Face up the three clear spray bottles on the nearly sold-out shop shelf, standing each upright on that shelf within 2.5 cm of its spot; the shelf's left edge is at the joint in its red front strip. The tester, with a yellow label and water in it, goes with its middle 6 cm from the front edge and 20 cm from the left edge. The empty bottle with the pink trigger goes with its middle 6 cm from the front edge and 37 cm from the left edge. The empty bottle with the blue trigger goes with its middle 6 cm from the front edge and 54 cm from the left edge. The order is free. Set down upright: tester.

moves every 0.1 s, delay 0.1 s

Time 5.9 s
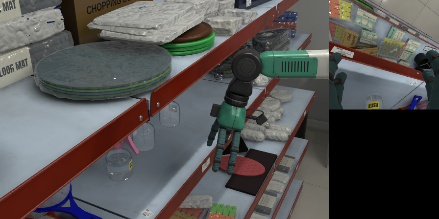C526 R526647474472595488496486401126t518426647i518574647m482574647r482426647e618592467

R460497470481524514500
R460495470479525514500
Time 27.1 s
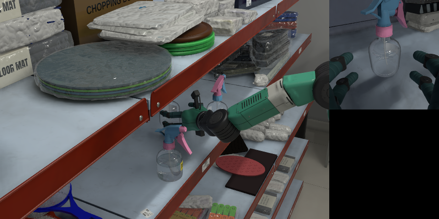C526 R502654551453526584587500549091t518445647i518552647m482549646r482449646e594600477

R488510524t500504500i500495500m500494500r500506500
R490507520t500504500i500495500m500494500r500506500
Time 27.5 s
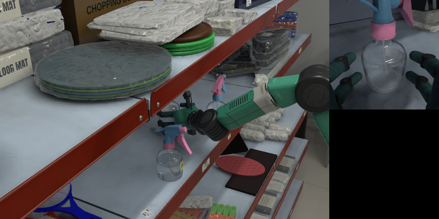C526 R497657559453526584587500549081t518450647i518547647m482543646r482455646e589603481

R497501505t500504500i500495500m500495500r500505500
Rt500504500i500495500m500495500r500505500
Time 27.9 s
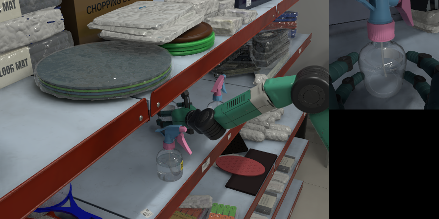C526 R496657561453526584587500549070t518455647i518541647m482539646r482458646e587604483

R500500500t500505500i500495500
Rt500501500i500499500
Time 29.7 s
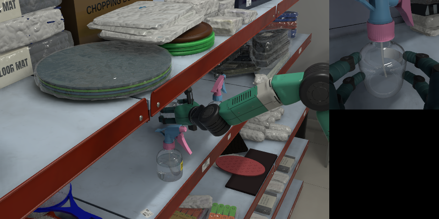C526 R498653556450526583586500551063t518458647i518537646m482538646r482459646e592601480

R520500462500493500500
R521500460500492500500
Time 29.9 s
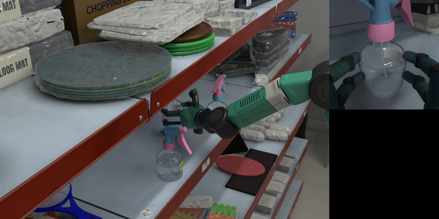C526 R502653550447526580583500555063t518458647i518537646m482538646r482459646e597599477

R521500461500492500500
R519500464500493499500
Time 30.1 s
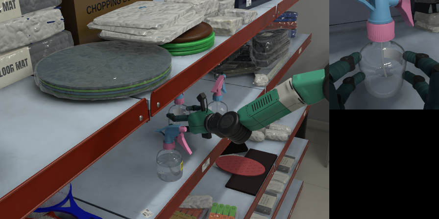C526 R506653541442525577580500560063t518458647i518537646m482538646r482459646e603596473

R517500467500494499500
R515502471500495500500
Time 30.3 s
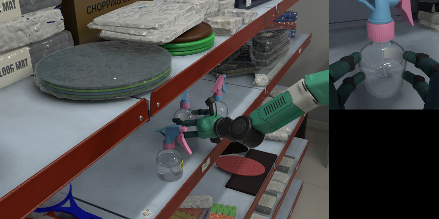C526 R512653531437526573576500565063t518458647i518537646m482538646r482459646e612593469

R513504476499495500500
R510506481499496500500
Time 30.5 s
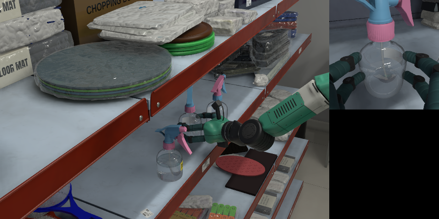C526 R515653525434525571573500568063t518458647i518537646m482538646r482459646e616592467

R507508486500497500500
R504510491
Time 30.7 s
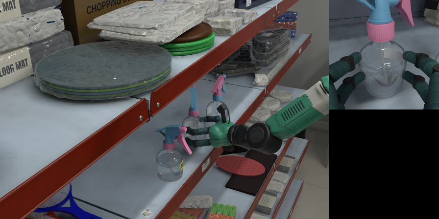C526 R517655521432526569572500570063t518458647i518537646m482538646r482459646e618592466

R502508496
R501505498
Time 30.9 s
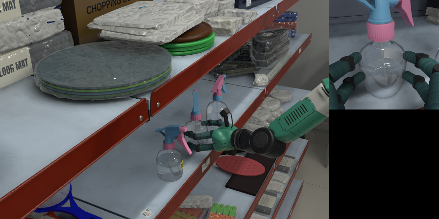C526 R518656520432526569571500571063t518458647i518537646m482538646r482459646e617592466

hold
R500500500
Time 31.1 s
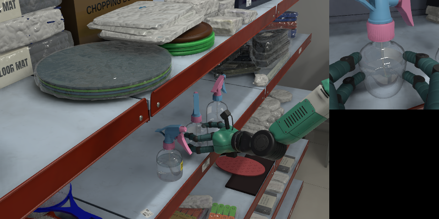C526 R518657519432526569571500571063t518458647i518537646m482538646r482459646e617592466

hold
Rt500508499i500490499m500490499r500512499
Rt500503500i500496500m500497500r500504500
R501500499t500499500i500501500m500501500r500499500
Rt500497500i500503500m500503500r500497500
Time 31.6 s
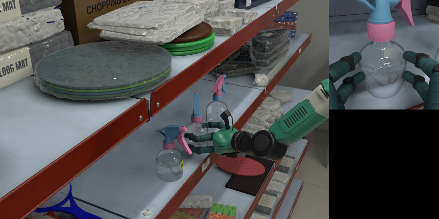C526 R518657519432526569571500571064t518458647i518538647m482539646r482459647e617592466

Rt500495500i500505500m500505500r500495500
Rt500483500i500520500m500518500r500483500
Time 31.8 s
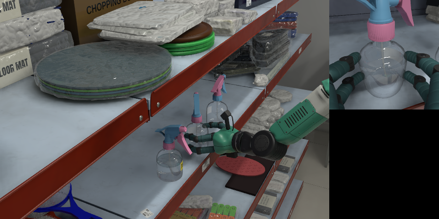C526 R518657519432526569571500571067t518456647i518539647m482540646r482457647e617592466

Rt500483500i500522500m500521500r500481500
R502499498t500487500m500516500r500486500
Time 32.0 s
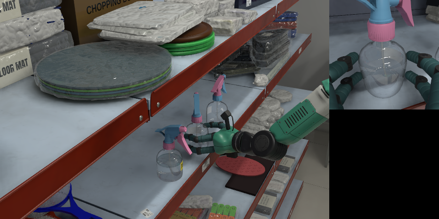C526 R518657519432526569571500571080t518450647i518545647m482546647r482452647e617592466

R504497495
R507495491m500502500
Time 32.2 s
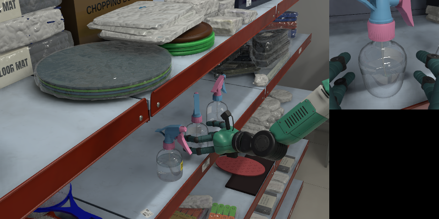C526 R519657519432526569571500571107t518438647i518561647m482561647r482439647e618592466

R510493489t500501500
R511491486500501500500
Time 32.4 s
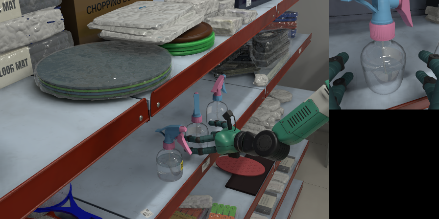C526 R520656517432526569571500571109t518437647i518562647m482562647r482438647e620592465

R513489483500502500500
R514487478499503500500
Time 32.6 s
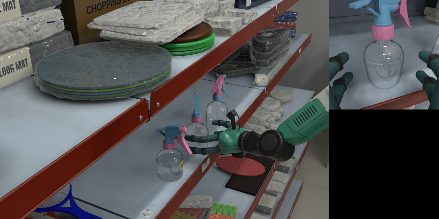C526 R522654514432525569571500570108t518438647i518562647m482562647r482438647e623591464

R516485474499504500500
R519486470500505500500
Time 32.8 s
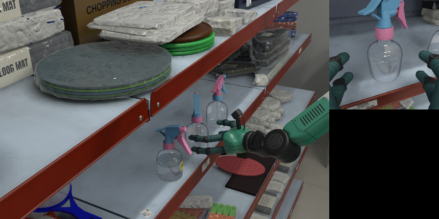C526 R525652510434526570573500569108t518438647i518562647m482562647r482438647e628591463

R521487467500505500500
R521488468500505499500
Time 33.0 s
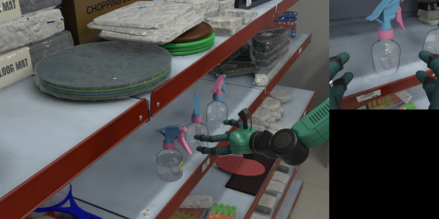C526 R531648502437526573576500565108t518438647i518562647m482562647r482438647e635591464

R519488472500505499500
R514491479500504500500
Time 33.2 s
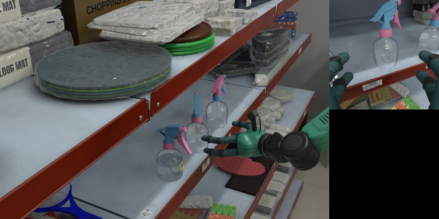C526 R536645495439526575578500563108t518438647i518562647m482562647r482438647e637591464

R509494485
R504497493
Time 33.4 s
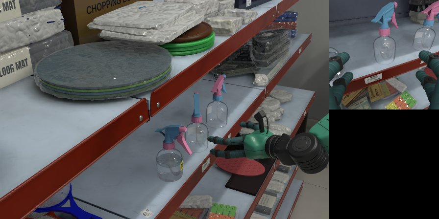C526 R538644492441526576579500561108t518438647i518562647m482562647r482438647e638591465

R500499498500501500500
hold
